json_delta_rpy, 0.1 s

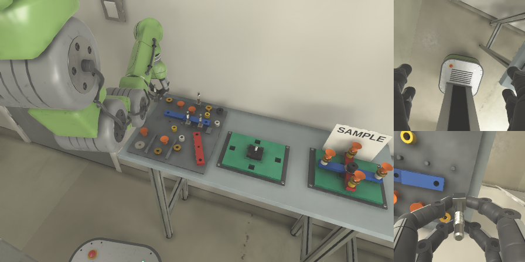R 583 -162 87, 1 0 -100, -3 100 0, 12, tips 18 -13 146, 18 14 146, -18 3 146, -18 -6 146. L 416 95 168, 0 0 -100, 17 -98 0, 126, tips 18 74 147, 18 -74 147, -18 -74 147, -18 74 147. Base. Camera -157 -431 721, 67 10 -74, 15 -99 0

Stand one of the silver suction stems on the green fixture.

{"right": {"position": {"x": -6.7, "y": -18.1, "z": 10.5}, "grip": 0.00}}
